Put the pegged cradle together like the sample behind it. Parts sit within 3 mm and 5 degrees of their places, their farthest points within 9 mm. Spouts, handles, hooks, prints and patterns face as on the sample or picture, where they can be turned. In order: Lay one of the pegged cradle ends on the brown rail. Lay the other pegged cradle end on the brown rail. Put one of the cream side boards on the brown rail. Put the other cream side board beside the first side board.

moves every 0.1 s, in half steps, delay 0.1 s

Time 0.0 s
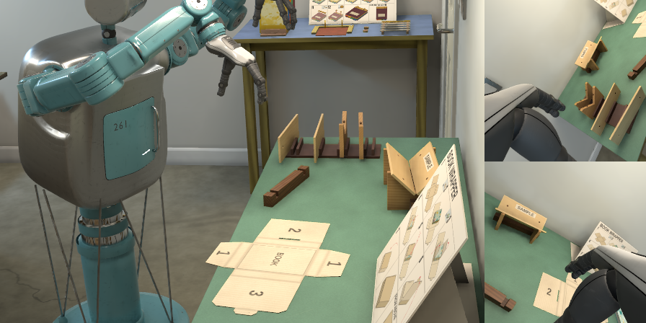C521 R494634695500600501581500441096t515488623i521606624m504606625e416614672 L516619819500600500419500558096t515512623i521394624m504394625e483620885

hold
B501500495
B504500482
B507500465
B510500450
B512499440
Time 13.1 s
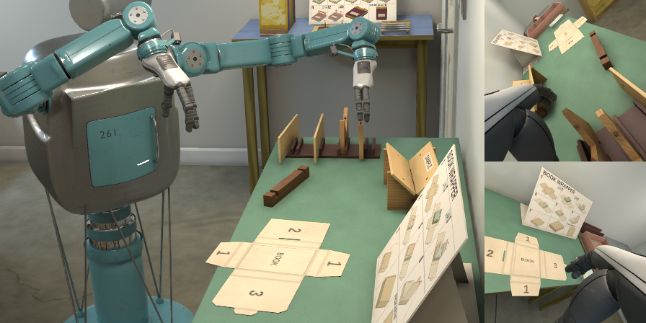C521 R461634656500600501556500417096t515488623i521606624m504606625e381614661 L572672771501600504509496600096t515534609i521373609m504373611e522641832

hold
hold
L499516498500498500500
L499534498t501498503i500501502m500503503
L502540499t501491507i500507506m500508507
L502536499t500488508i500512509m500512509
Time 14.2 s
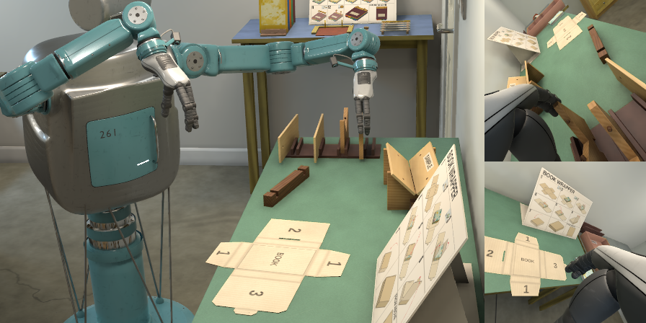C521 R460634656501600501556500417096t515488623i521606624m504606625e381614661 L572680770501600503508497600096t515528614i521383618m504395625e521647832

Lt500494503i500512506m500497500
Lt500492505m500497500
Lt500494503i500508504
hold
hold
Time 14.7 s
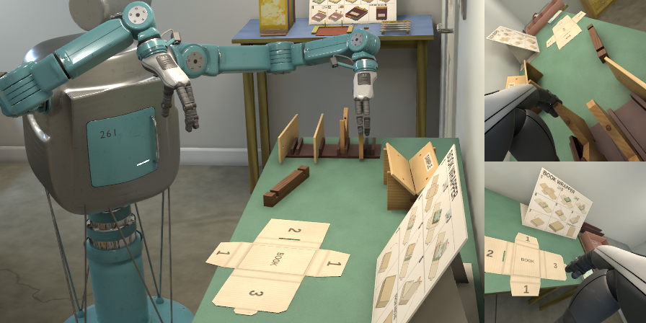C521 R461634656500600501556500417096t515488623i521606624m504606625e381614661 L572680771501600504508496600096t515527615i521385619m504394625e521647832

Lt500499500i500510504
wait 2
L500500500
L500496500
L500492500
L500488500
L500490500
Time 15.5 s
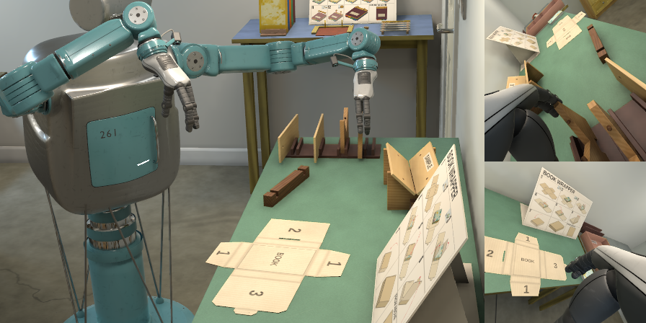C521 R461634656500600501556500417096t515488623i521606624m504606625e381614661 L572679771501600504508496600096t516526614i522387620m504394625e521646832

Lt499499501
Lt499498501i499505502
Lt500499501
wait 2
Li500502501
Li500499500
Lt499501499i500499499m500499500
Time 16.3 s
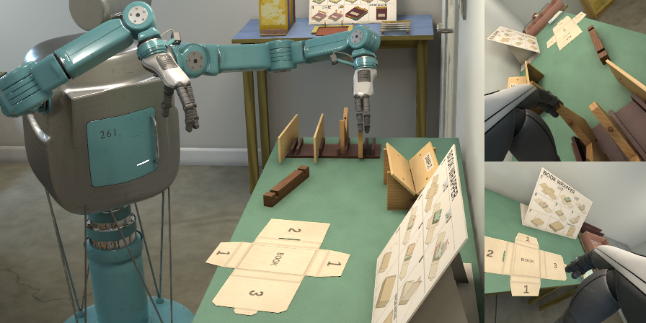C521 R461634656500600501556500417096t515488623i521606624m504606625e381614661 L572678771501600504508496600096t516526615i521389621m504394625e521645832

Lt498502498i500499499m500498499
Lt499503498i500499499m500497499
Lt500503498i500497498m500496499
Lt501507495i500490493m500488493
Lt501506495i500490493m500487491
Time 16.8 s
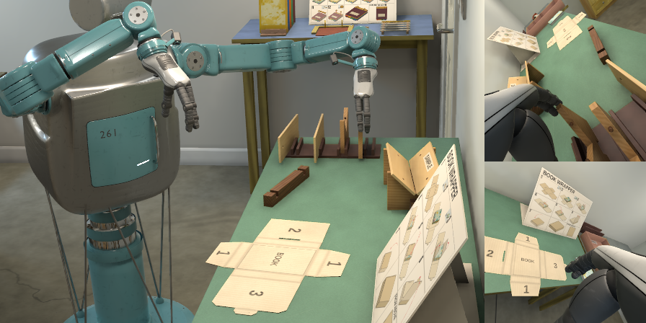C521 R461634656500600501556500417096t515488623i521606624m504606625e381614661 L572678771501600504508496600096t515529613i521386619m504391624e521645832

Lt500502498m500488491
Lt500498501
Lt500497503
hold
Lt500498502
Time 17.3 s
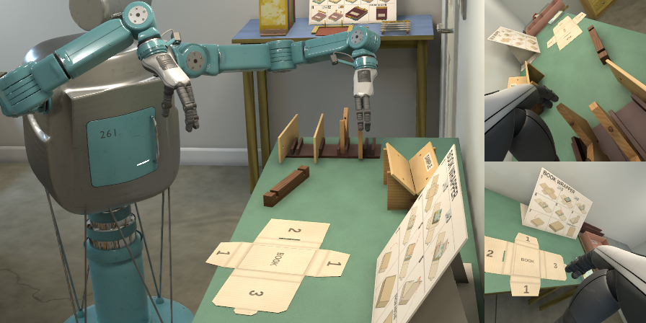C521 R461634656500600501556500417096t515488623i521606624m504606625e381614661 L572678771501600504508496600096t515532610i521376613m504376614e521645832

hold
hold
hold
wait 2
L500482500
L500464500500498500500t500498501i500505503m500503502
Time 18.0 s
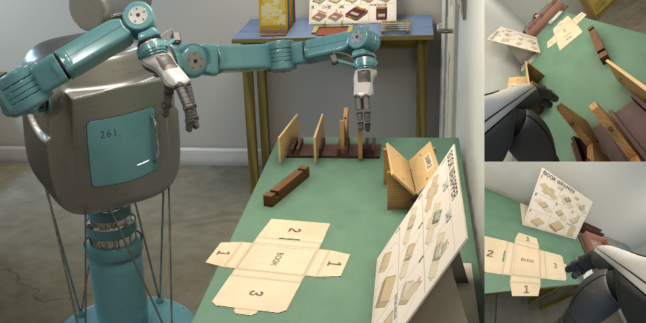C521 R461634656500600501556500417096t515488623i521606624m504606625e381614661 L572678771501600504508496600096t515531612i521376612m504376613e521645832

L499456498501490502500t500493504i500510507m500508506
L499462498501480502500t500488507i500513509m500512509
L500478500501472502500i500513508m500512508
L500494500501466502500i500514507m500512506
L500502500503462501500t500497502i500514504m500513503
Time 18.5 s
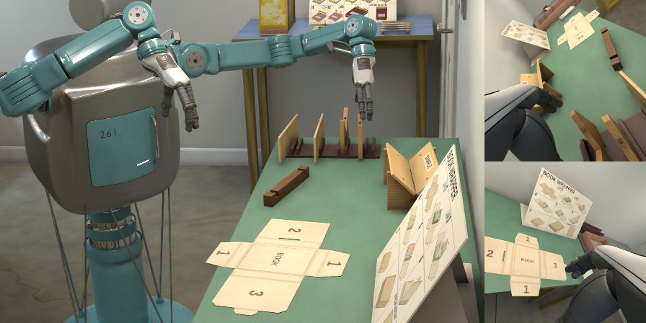C521 R461634656500600501556500417096t515488623i521606624m504606625e381614661 L572670770499600505495495600096t515520618i521389622m504387622e521643833

L500504500503460501500t500495503i500511502m500512502
L500502500501462502500t500494503i500509500m500511500
L500502500501462502500t500491504i500510500m500512500
L500502500501462502500t500488502i500511500m500512500
L500504500503462501500t500489501i500511500m500512500
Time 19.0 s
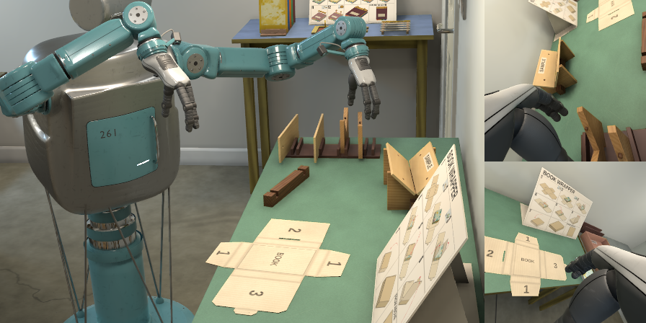C521 R461634656500600501556500417096t515488623i521606624m504606625e381614661 L572670771496600505461494592090t515512623i521408626m504407625e519651834

L500504500503462501500t500490500i500511500m500512500
L500504500501462502500t500489500i500511500m500512500
L500502500501462502500t500488500i500512500m500512500
L500502500501462502500t500488500i500506500m500505500
L499502498501462502500t500489500i500505500m500505500
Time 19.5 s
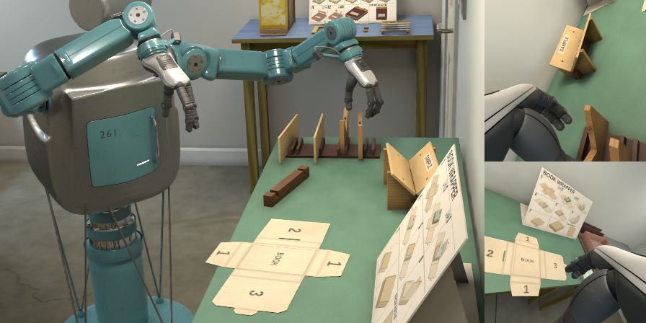C521 R461634656500600501556500417096t515488623i521606624m504606625e381614661 L572671771493600505432492573052t515493625i521426626m504426625e518654834

L499504498501462502500t500489500i500502500
L500502500504462502500t500489500
L500502500504462502500t500496499i500504499m500502499
L500502500501462502500t500499500i500500499m500501500
L498504501501462502500t500499500i500501500
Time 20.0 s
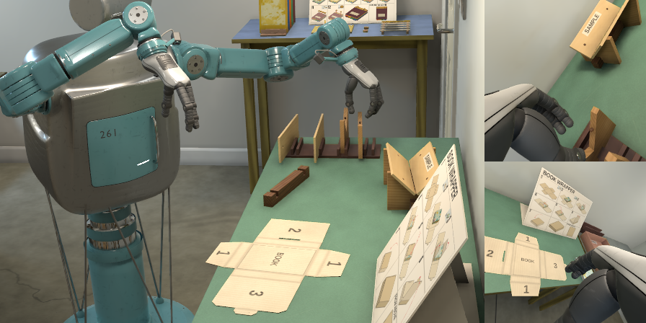C521 R461634656500600501556500417096t515488623i521606624m504606625e381614661 L572672770490599504411489545031t515478624i521432625m504431625e519651834

L500502500501464502500t500491499i500504500m500502500
L500502500503468501500t500498500i500499500m500499500
L500502500502476499500
L500500500500484500500t500502500
L500500500t500501500
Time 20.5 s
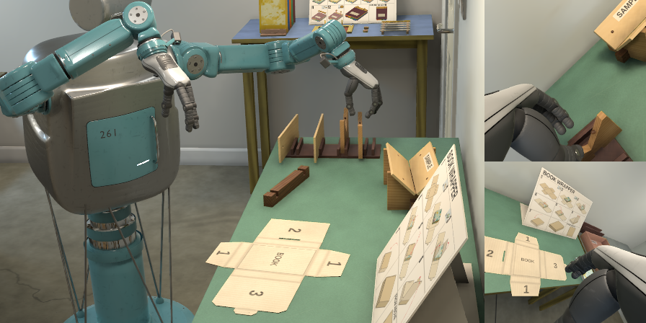C521 R461634656500600501556500417096t515488623i521606624m504606625e381614661 L571672770488599502402488517028t515475624i521432625m504431625e520646834

hold
L500500500500500500500
hold
L500500500
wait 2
L499516503501498502500e498504501
L499530506500498504500t500494499i500503499m500502499e497512502
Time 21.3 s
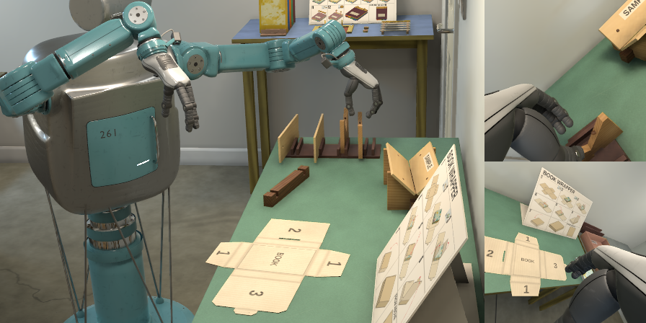C521 R461634656500600501556500417096t515488623i521606624m504606625e381614661 L571672770488599502402488513030t515476624i521431625m504431625e520645834

L498542504t500499500i500501500m500502500e493526504
L498548501t500497500i500501500m500501500e492532503
L500550500t501489497i500507499m500504499e490530504
L500548500t500497501i500502501m500504501
L500542500t500499501i500502501m500504501
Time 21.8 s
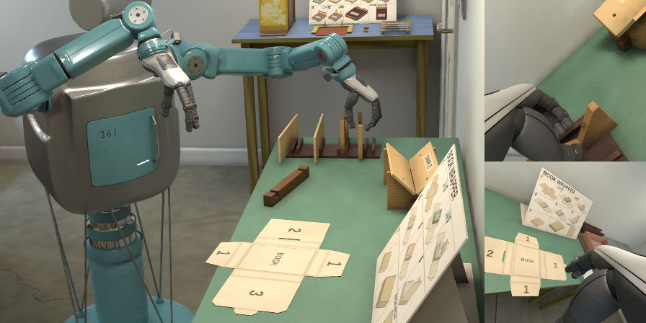C521 R461633656500600501556500417096t515488623i521606624m504606625e380614661 L571683771486599502402486513021t515470623i521434624m504433625e518651835

L500534500t499501502i500502501m500504501
L500520500t500497501i500505500m500506500
Lt500496500i500506500m500506500
Lt500494500i500506500m500506500
Lt500496500i500506500m500501500
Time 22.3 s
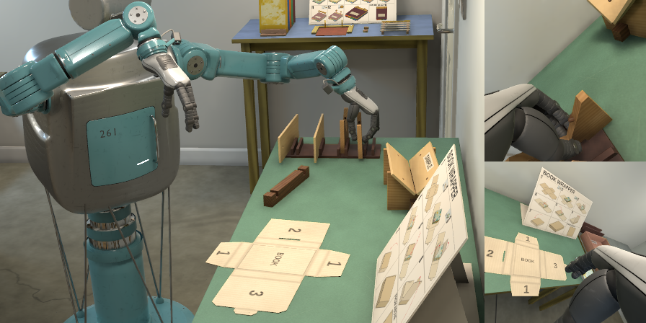C521 R461634656500600501556500417096t515488623i521606624m504606625e380614661 L571690771486599502402486513011t515467625i521440626m504441626e517655835

Lt500495499i500503499m500503499
Lt501485494i499509496m500506497
Lt502476490i499514494m500509496
Lt503474489i499516493m501510495
Li499517493m501511495
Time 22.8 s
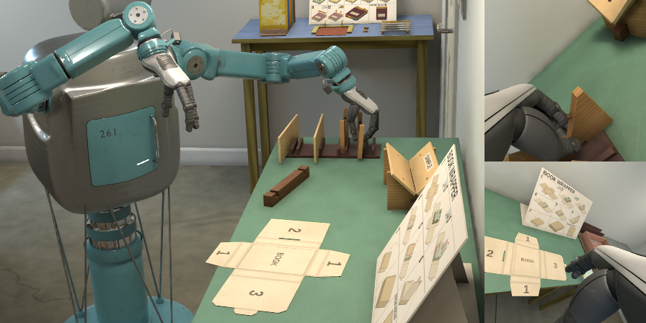C521 R461634656500600501556500417096t515488623i521606624m504606625e380614661 L571690771486599502402486513006t515464624i521443625m504443626e517655835

hold
hold
L500480500
L500458500
L500430500
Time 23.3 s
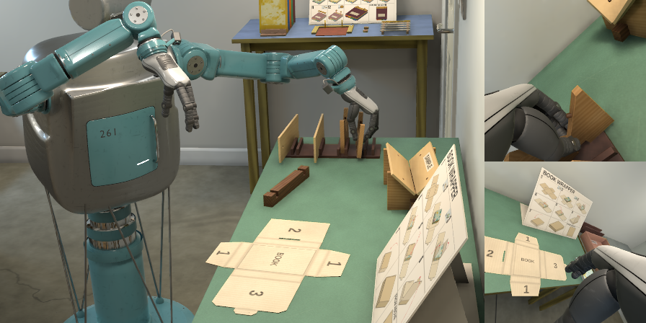C521 R461634656500600501556500417096t515488623i521606624m504606625e380614661 L571689771486599502402486513006t516464624i522443625m504443626e517654835

L499410498
L494398494500504500500
L487398487500510500500
L473426468500522500500
L458460448500532500500
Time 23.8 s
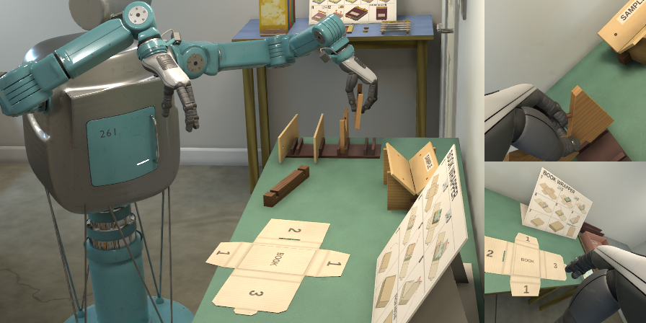C521 R461634656500600501556500417096t515488623i521606624m504606625e380614661 L570666770486599502402486516006t516464624i522443625m504443626e521640834

L450486439500538500500
L449498437500540500500e500454493
L449504437498540501500
L450504439498540501500
L447502439498540501500
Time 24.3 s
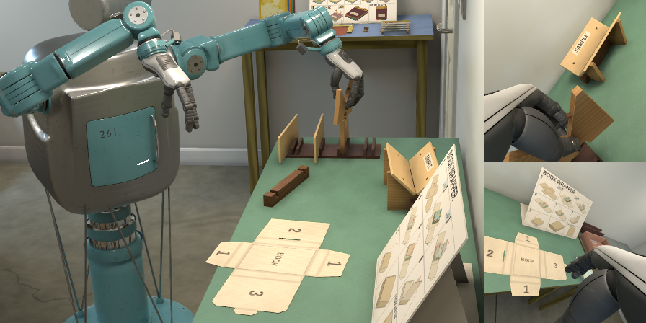C521 R461634656500600501556500417096t515488623i521606624m504606625e381614661 L558661755488599507412486546006t516464624i522443625m504443626e521624832

L447504439498540501500
L449504437500540500500
L450504439500540500500
L447504439498540501500
L447502439498540501500
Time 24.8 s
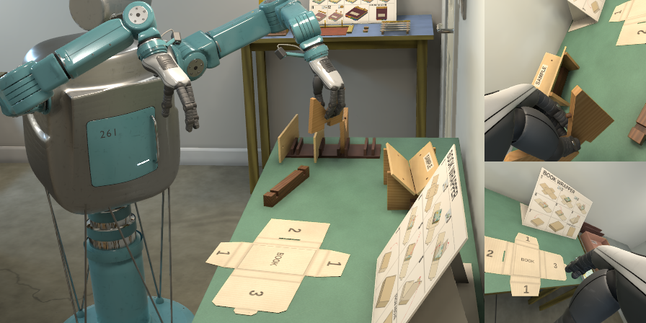C521 R461634656500600501556500417096t515488623i521606624m504606625e381614661 L544662740491599511434486574006t516464624i522443625m504443626e521611825

L450502439498540501500
L450502439498540501500
L450504439498540501500
L448504440498540501500
L448502440498540501500
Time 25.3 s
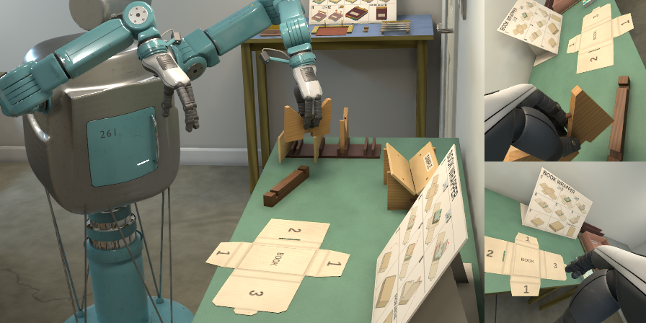C521 R461634656500600501556500417096t515488623i521606624m504606625e381614661 L531663724495599513466486593006t516464624i522443625m504443626e521603812

L448502440500540500500
L450502439500538500500
L450504439498538501500
L450504442498540501500
L452508445498540501500
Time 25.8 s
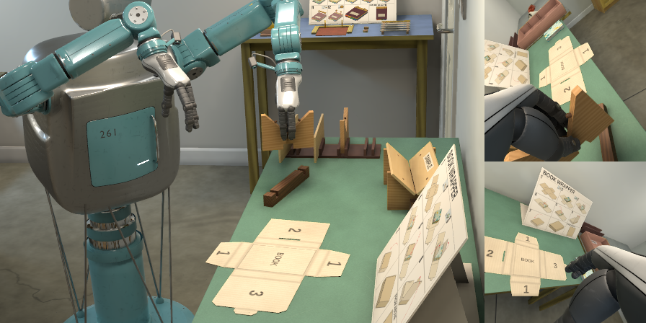C521 R461634656500600501556500417096t515488623i521606624m504606625e381614661 L517664708500599514500486599006t516464624i522443625m504443626e522600796

L460522454498538501500
L471538464498538501500
L482556478500536500500
L490564487500534500500
L495558496500526500500
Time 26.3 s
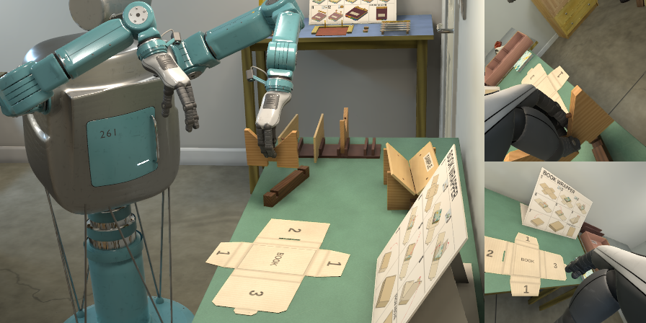C521 R461634656500600501556500417096t515488623i521606624m504606625e381614661 L508671697505599513535486593006t516464624i522443625m504443626e523605782

L500542500497518499500
L501522502
hold
hold
L500502500495502503500
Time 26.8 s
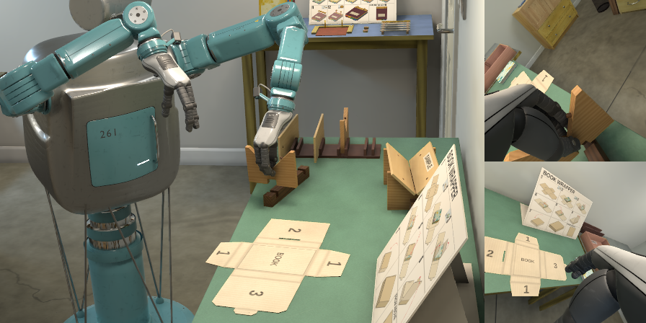C521 R461634656500600501556500417096t515488623i521606624m504606625e381614661 L508681696507599511547487587006t516464624i522443625m504443626e524611779

L501502502489504505500
L502506503487506506500
L501508502489504505500
L498514501493502504500
L500516500
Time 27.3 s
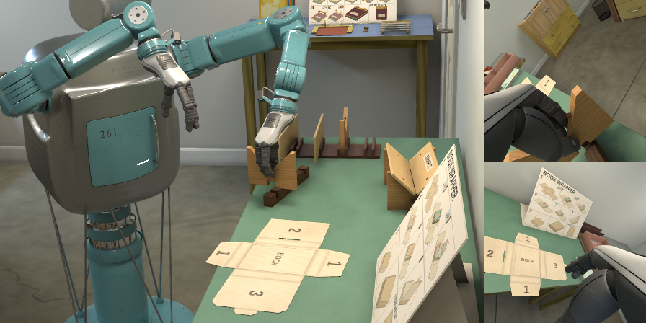C521 R461634656500600501556500417096t515488623i521606624m504606625e381614661 L508682696503600503551495586006t516464624i522443625m504443626e526615783

L500510500
L500504500
hold
hold
L500502500
L500506500
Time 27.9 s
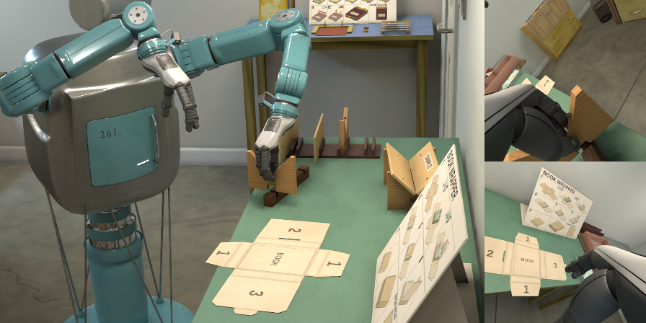C521 R461634656500600501556500417096t515488623i521606624m504606625e381614661 L508684696502600502551497586006t516464624i522443625m504443626e527616783

L500510500
L500512500
L500512500
L500512500
hold
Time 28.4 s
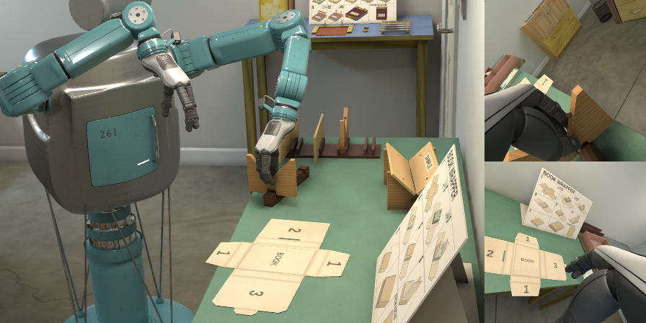C521 R461634656500600501556500417096t515488623i521606624m504606625e381614661 L508687696502600502551497586006t516464624i522443625m504443626e527617783

L500506500
hold
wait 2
L501508502501502502500
L501512502499502503500
L501514502
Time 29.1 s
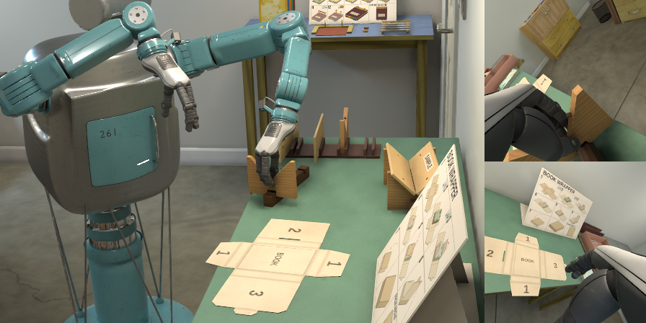C521 R461634656500600501556500417096t515488623i521606624m504606625e381614661 L508688696502600502552497586005t516464624i522443625m504443626e527618783

L501512502
L500514500
L500514500
L500514500
L500514500
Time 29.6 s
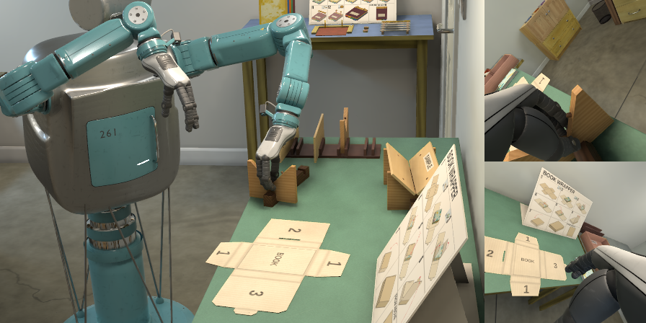C521 R461634656500600501556500417096t515488623i521606624m504606625e381614661 L508691696501600501552498586005t516464624i522443625m504443626e527620782

L501514502
L501514502
hold
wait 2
L501514502503500501500
L501518502504500502500
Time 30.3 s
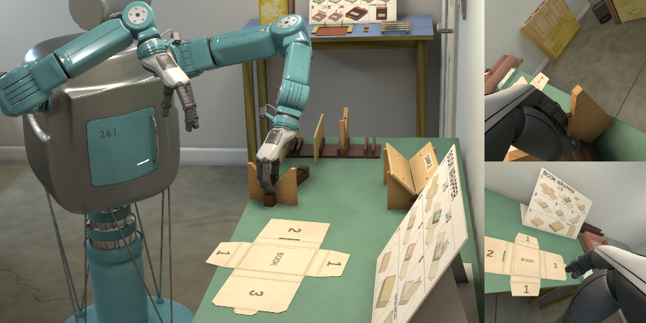C521 R460634656501600501556500417096t515488623i521606624m504606625e381614661 L508692696501600501552498586005t516464624i522443625m504443626e527620782

hold
hold
hold
L501510502500500500500t502487496i499508497m500505498
L500502500t500499500i500500501m500501500
L500500500t500501500i500499500m500499500
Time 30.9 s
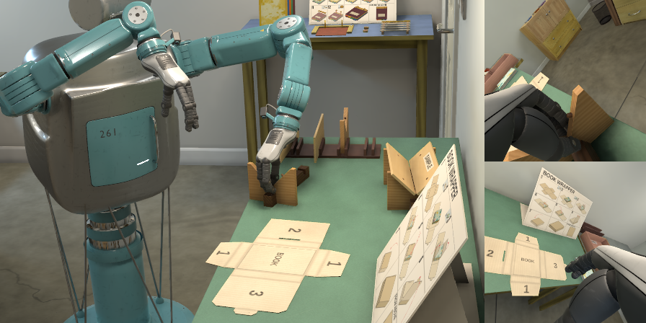C521 R460634656501600501556500417096t515488623i521606624m504606625e381614661 L508692696500600501552499586006t516464624i522444625m504444625e527621782

L499498498500500500500t500494499i499503499m500502499
L500496500t501483494i499509496m500506497
L500494500t502474490i499516494m500509496
L500494500t503472488i499518492m500510495
hold
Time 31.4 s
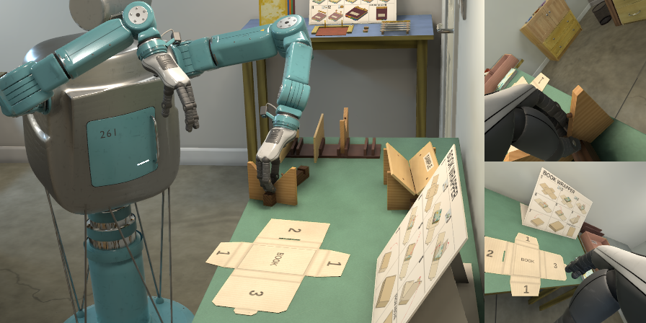C521 R461633656500600501556500417096t515488623i521606624m504606625e381614661 L508691696500600501552499586006t516464624i522443626m504443625e527620782

hold
L502502499
L500506500
L500510500
hold
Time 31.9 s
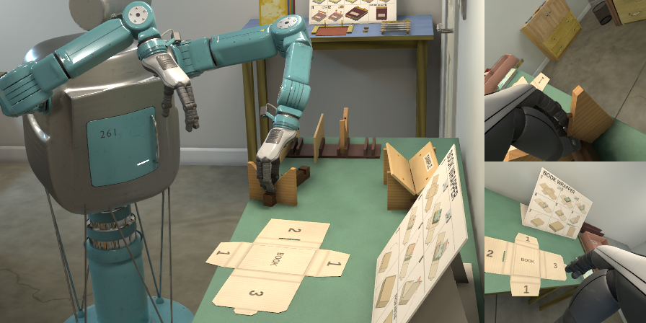C521 R461634656500600501556500417096t515488623i521606624m504606625e381614661 L508692696500600501551499586005t516464624i523444625m503443625e527621782

L500504500
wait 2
L500502500t501486496i498509497m501505498
L500500500498500501500t501500500i500501500m500501500
Lt500501500i500499500m500499500
Lt500501500i501498500m500498500
L500498500t500501499m500498499
L498494501t500502500i500497500m500497500
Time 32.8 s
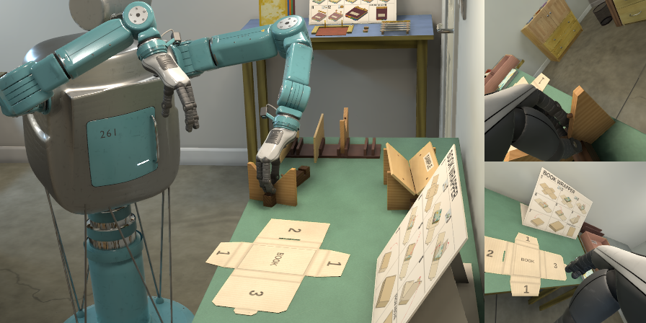C521 R461634656500600501556500417096t515488623i521606624m504606625e381614661 L508692696500600501551500586010t516467625i523442626m504442626e528621782

Lt500504500i499496500m500495500
Li499496500
Lt500501500
Li499499500
hold
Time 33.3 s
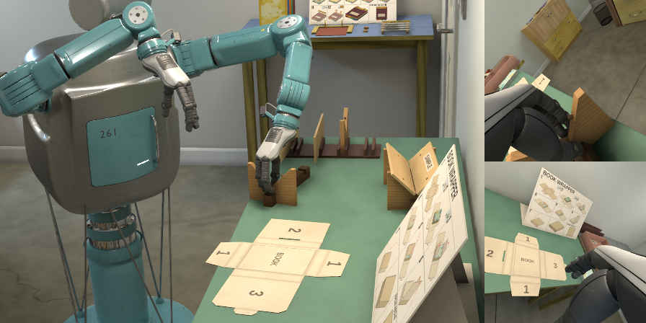C521 R461634656500600501556500417096t515488623i521606624m504606625e381614661 L507691696500600501551500586018t516470625i521437626m504436625e528621783

Lt499493500i499506500m500505500
hold
Lt500494500i500507500m500506500
Lt500500499i500505500m500506500
Lt500497499i500503499m500501500
L500500500t501487496i500508497m501503498
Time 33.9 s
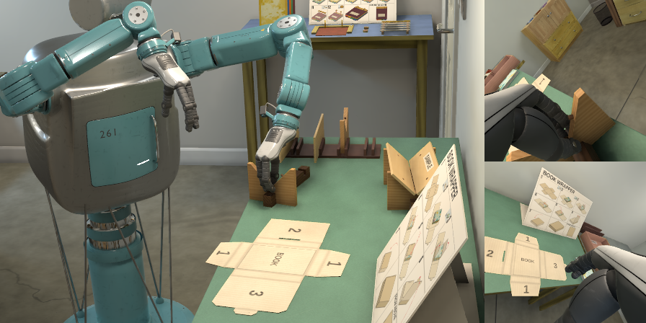C521 R461634656500600501556500417096t515488623i521606624m504606625e381614661 L507691696500600500551500586009t515467625i521443627m504443626e528621783

Lt502476492i499513495m501505497
Lt503471488i499518492m501508496
hold
Lm500509496
hold
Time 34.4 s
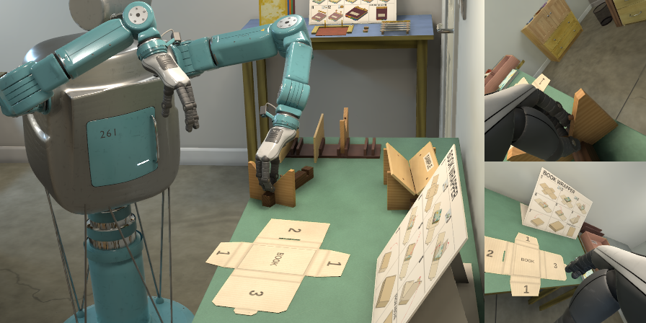C521 R461634656500600501556500417096t515488623i521606624m504606625e381614661 L507691696500600501551500586006t515464625i525445626m505442626e528621783

Lt503472488
L500502500
L500504500
L500508500
L500510500
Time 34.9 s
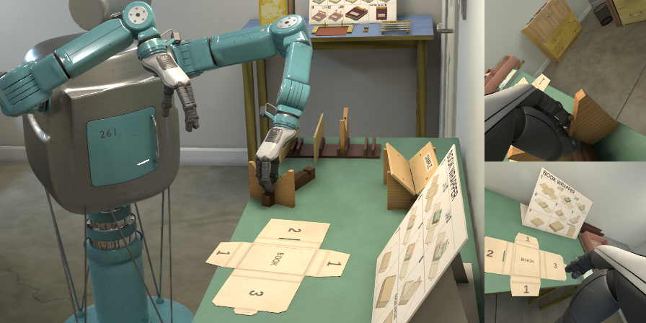C521 R461633656500600501556500417096t515488623i521606624m504606625e381614661 L507691696500600500551500586006t515464625i525445626m504442626e528621783

L500510500
Lt504472488i495517492m500510495
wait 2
L500504500t502485495i497509497m501505498
L500500500498500501500t500499500i501500500m501500500
Lt500501500i501499500m500499500
Lt500501500i501499500m500498500
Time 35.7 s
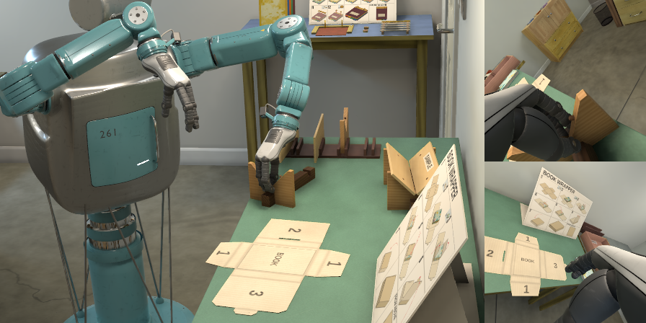C521 R461634656500600501556500417096t515488623i521606624m504606625e381614661 L507691696500600499551501586008t515466625i525444626m504442626e528621783

Lt500501500i500498500m500498500
Lt500502500i500497500m500497500
Lt500507499i499491500m500492500
Lt500508499i499490500m500492500
Li498493500
Lt500502500i497497500m500498500
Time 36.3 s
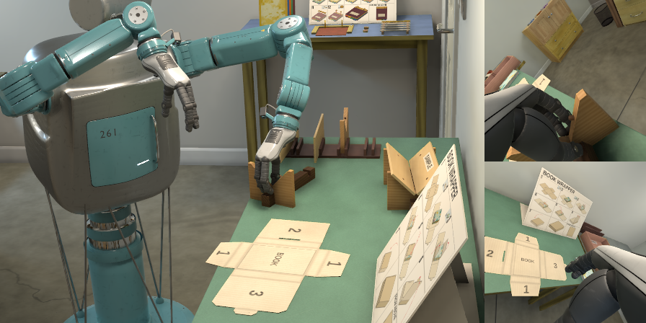C521 R461634656500600501556500417096t515488623i521606624m504606625e381614661 L507691696499600499551501586023t515473625i525435626m504434626e528621783

hold
hold
L500482500
L500460500t500501500i499498500m500499500
L500434500
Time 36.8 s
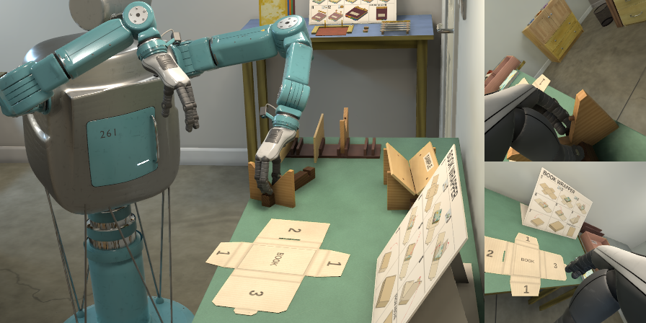C521 R461634656500600501556500417096t515488623i521606624m504606625e381614661 L507690696499600500551501586028t515475625i522432626m504432626e528621783

L502420503500498500500
L511420517500490500500
L520434532500480500500
L530460547500470500500
L536484558503464501500
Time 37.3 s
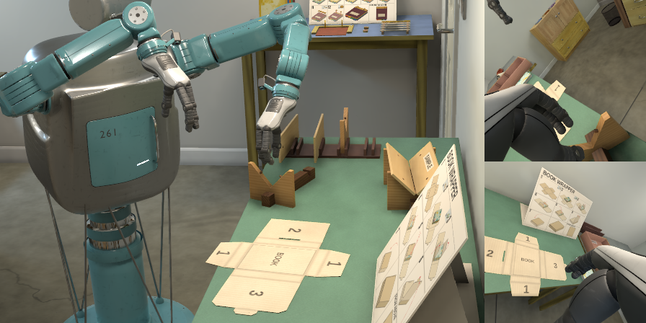C521 R461634656500600501556500417096t515488623i521606624m504606625e381614661 L509672699500600499545501589030t515476624i521431626m504431626e527613791

L538496561503462501500
L538498561500462500500
L537498559500462500500
L535498560500462500500e494526570
L535498560502462499500e493534568
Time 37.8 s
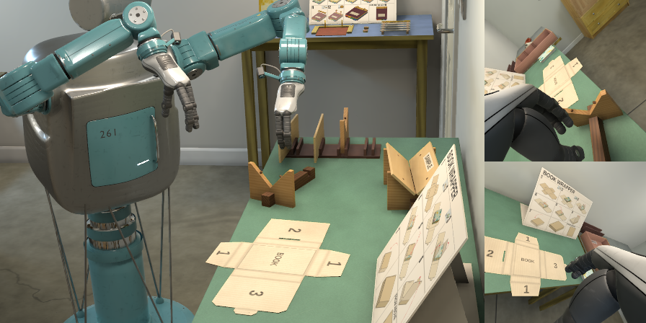C521 R461634656500600501556500417096t515488623i521606624m504606625e381614661 L519669715500600499513501599030t515476625i521430626m504431626e526613810

L538498561502462499500e492542562
L540498560500462500500
L538498561500462500500
L537496562502462499500
L537498559502462499500
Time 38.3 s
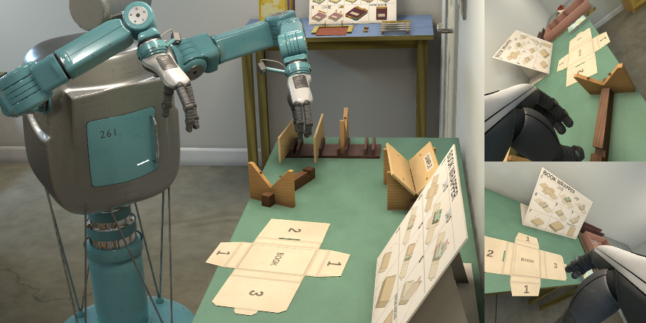C521 R461634656500600501556500417096t515488623i521606624m504606625e381614661 L529669731500600499478501598030t515476625i521430626m504431626e523625828

L537498559500462500500
L538498561500462500500
L538496561503462501500
L537496559503462501500
L537498559502462499500
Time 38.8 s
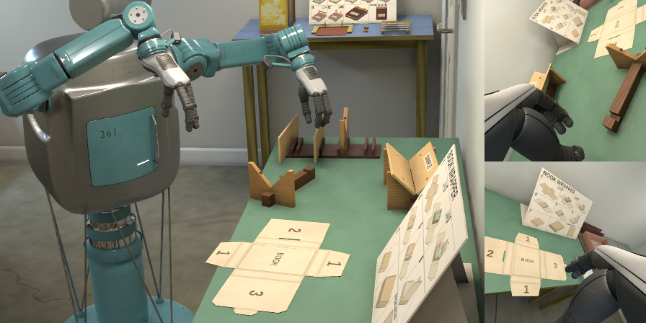C521 R461634656500600501556500417096t515488623i521606624m504606625e381614661 L539668747500600499446501584030t515476625i521430626m504431626e519642837

L538498561502462499500
L538496561502462499500e481530519
L537496559502462499500
L535498560502464499500
L538498561500464500500
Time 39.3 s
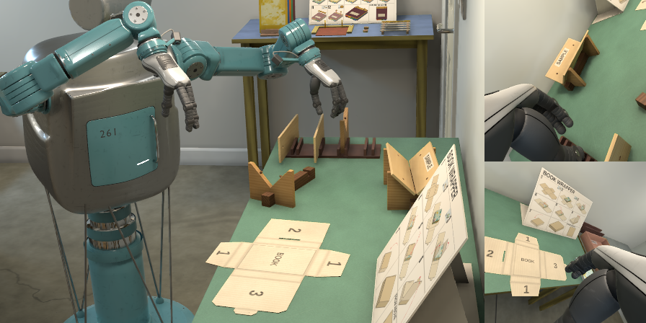C521 R461633656501600501556500417096t515488623i521606624m504606625e380614661 L549667763501600499420501560030t515476625i521430626m504431626e514652841

L538498561500462500500
L537498559500462500500
L534504554502464499500
L531512549502468499500
L520522532502480499500
